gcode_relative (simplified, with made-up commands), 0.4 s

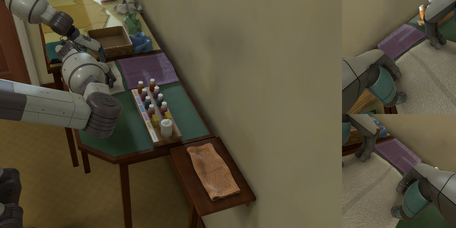R 555 253 31, -2 0 -100, 99 16 -2, 44, tips 22 26 153, 30 90 155, 6 90 154. L 557 432 31, -1 0 -100, -99 12 1, 44, tips 21 -26 153, 30 -90 155, 6 -90 154. Base. Camera 379 -1128 1134, 26 68 -68, 94 -33 3

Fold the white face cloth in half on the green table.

T1 G91 G1 X-0.1 Y0.0 Z-5.8 A0.0 B0.0 C0.0 S43.6
T2 G91 G1 X0.4 Y0.8 Z-5.3
